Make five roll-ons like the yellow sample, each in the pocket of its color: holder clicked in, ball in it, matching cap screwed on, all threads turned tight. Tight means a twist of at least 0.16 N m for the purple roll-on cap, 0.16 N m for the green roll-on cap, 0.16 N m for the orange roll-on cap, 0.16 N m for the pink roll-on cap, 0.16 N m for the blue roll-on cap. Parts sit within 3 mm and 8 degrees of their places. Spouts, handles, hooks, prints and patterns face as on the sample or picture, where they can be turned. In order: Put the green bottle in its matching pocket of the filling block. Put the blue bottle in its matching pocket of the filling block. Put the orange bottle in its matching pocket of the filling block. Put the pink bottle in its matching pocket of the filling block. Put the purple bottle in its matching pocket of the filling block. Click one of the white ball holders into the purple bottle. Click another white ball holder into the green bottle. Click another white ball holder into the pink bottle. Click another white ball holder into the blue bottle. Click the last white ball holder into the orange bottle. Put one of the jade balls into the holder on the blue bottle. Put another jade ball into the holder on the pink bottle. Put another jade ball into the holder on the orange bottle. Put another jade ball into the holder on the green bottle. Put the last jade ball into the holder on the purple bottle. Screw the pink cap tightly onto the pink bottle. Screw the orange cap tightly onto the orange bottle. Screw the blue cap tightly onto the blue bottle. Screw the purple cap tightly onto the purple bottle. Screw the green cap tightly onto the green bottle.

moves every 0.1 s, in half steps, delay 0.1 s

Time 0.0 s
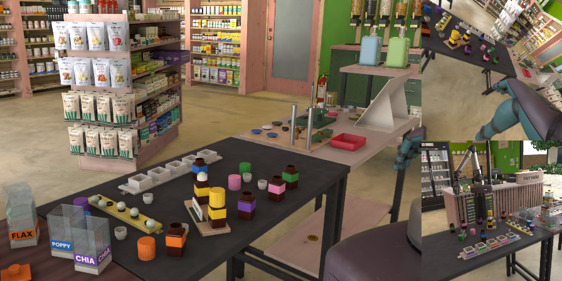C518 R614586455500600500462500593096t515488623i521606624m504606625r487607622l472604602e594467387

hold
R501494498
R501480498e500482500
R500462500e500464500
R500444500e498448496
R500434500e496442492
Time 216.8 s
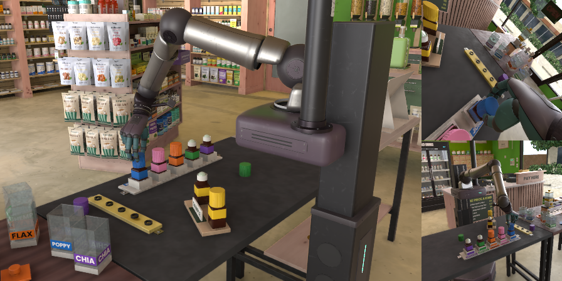C518 R440619572500600500457500410035t515522624i524571625m506572625r490543556l478542551e479511539

R504500498500644500500
R506500499500644500500
R506500499499642502500e509446432
R506500499500642500500
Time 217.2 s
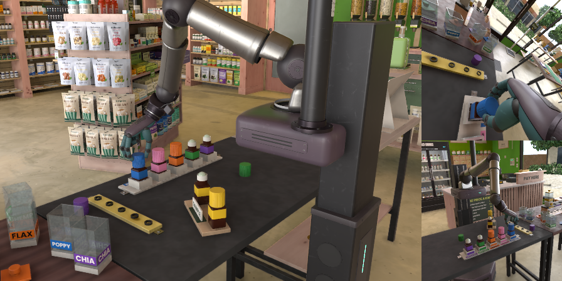C518 R440619572500600500409500458035t515522624i524571625m506572625r490543556l478542551e482499532

R506500499500642500500e495478398
R506500499500642500500
R506500499500644500500
R504500498500644500500
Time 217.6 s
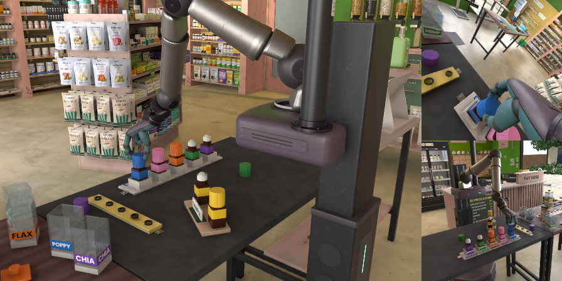C518 R440619572500600500410500544035t515522624i524571625m506572625r490543556l478542551e482493518

R503500497502644501500
R501500496502642501500e483556404
R499502494502642501500
R500500497502642501500
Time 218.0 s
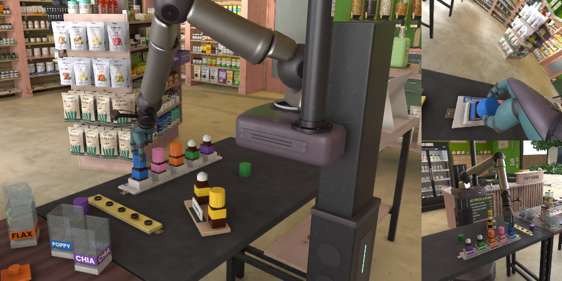C518 R440619573500600500469500595035t515522624i524571625m506572625r490543556l478542551e480498500

R501500498500642500500
R500500497500642500500
R500500497498642499500t503517496m500492498
R500500497500634497500
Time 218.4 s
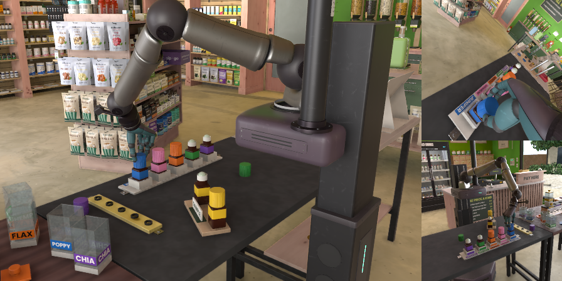C518 R440619573499600500537500593035t515522624i524571625m506572625r490543556l478542551e476509498

R501500498500598497500
hold
hold
hold
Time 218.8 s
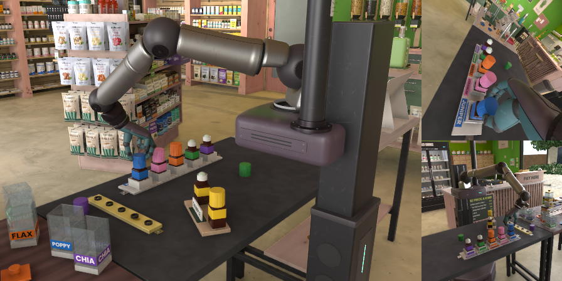C518 R440619572500600501588500547035t516522624i524572625m506572625r490543556l478542551e472518508

hold
hold
Rt501513497i499493498m500494498
R502498501499490502500t500504500i500498500m500498500
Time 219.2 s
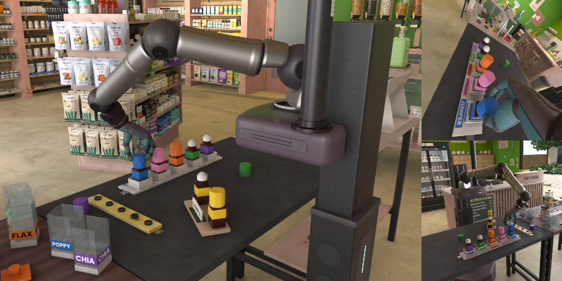C518 R440619572500600500590500544035t516522624i524572625m506572625r490543556l478542551e472519509

R504498501499452502500t500499500i500501500m500501500
R504498501500408500500t500497500i500503500m500503500
R506498499500376500500t500495500i500505500m500505500
R503498500503362500500t499494500i500507500m500506500r500498503l500499504
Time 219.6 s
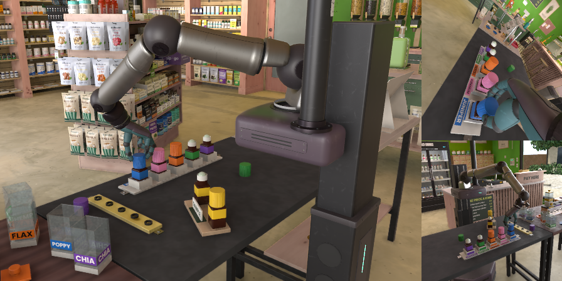C518 R440619572500600500578501562039t516520624i524573625m506574625r490543556l478542551e473516504

R503496500503356500500i500505500m500504500l500499503
R503496500503354500500t499498500i500502500r500498507l501498506
R503496497500352500500r500500504l500500503
R503498497500352500500r500500503l500500503
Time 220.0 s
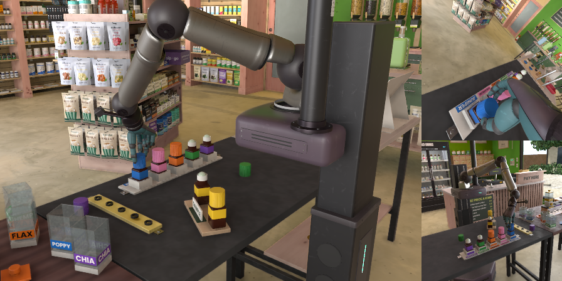C518 R440619573500600500513500599050t515514624i524579625m506579625r490541560l478540554e478505496

R503498497500354500500r500500502l500500502e516446585
R502498494500354503500r500500502
R501498493499354502500r500500502
R504496493499352502500r500500502l501500501e521478641
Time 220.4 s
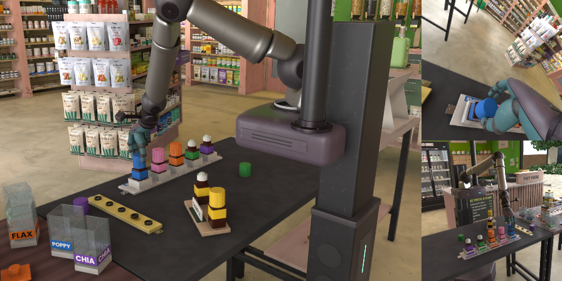C518 R440619573501600501437500578050t515514624i524579625m506579625r490541564l478540558e481496507

R503496497499352502500e519498635
R504496498497354503500r500499501
R507498498497354500500r500499501l500499501
R510498500497354500500
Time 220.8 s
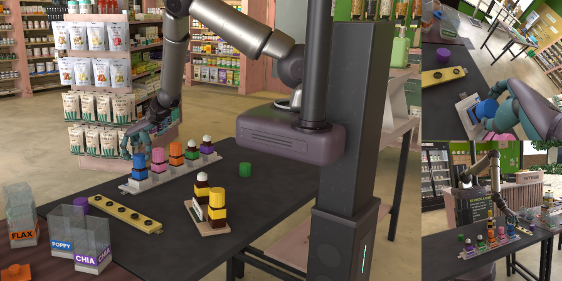C518 R439619572500600502400500508050t515514624i524579625m506579625r490541565l479540559e483494527

R512498502498354499500e486568561
R512498504498354499500
R512500504500354497500
R510500503500354497500
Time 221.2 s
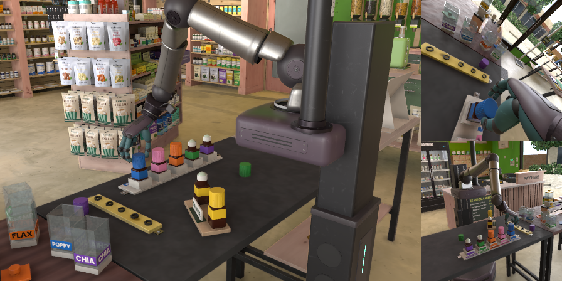C518 R439619572499600501426500433050t515514624i524579625m506579625r490540566l478539560e482503538

R509500505500354497500
R507498504500362497500
R505498504500400497500
hold
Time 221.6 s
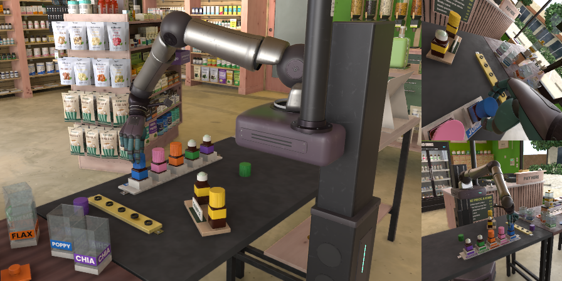C518 R440619572499600500488500401050t515514624i524579625m506579625r490540566l478539560e478516541

R504498501500478500500
R503498500
hold
hold
